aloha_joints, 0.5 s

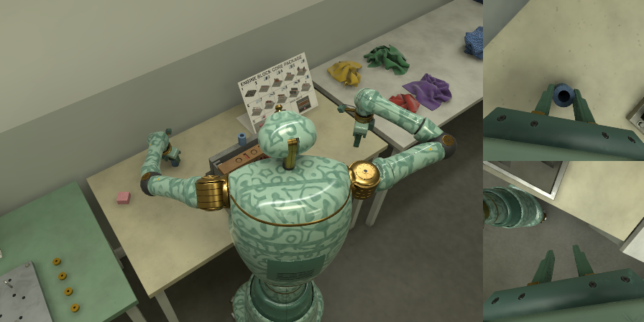R joints 103 76 -79 130 148 -129 32, 346 -328 1107, 1 -1 -100, 93 -36 1, 36. L joints 52 52 -50 62 96 -74 -9, 570 450 839, 30 -16 -94, -49 -87 -1, 35. Torso joints 350. Base. Camera -671 161 2221, 65 -2 -76, -8 -100 -4
[0.907, 0.899, -0.868, 1.080, 1.675, -1.290, -0.160, 0.32, 1.797, 1.335, -1.373, 2.262, 2.588, -2.248, 0.559, 0.33, 0.350, 0.000, 0.000, 0.000]

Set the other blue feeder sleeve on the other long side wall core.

[0.941, 0.970, -0.865, 1.226, 1.718, -1.387, -0.051, 0.22, 1.797, 1.336, -1.373, 2.262, 2.588, -2.248, 0.559, 0.33, 0.350, 0.000, 0.000, 0.000]
